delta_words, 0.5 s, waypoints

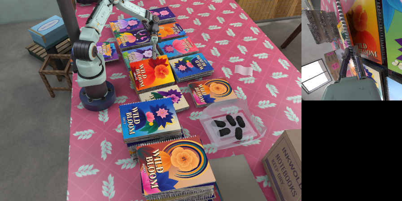R 6 747 930, 0 52 -85, -17 84 51, 8. Camera 847, -1 76 65, 100 2 0

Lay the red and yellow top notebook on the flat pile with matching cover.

R left 3 down 34 away 9 tipaway 2 tipleft 1 open 22
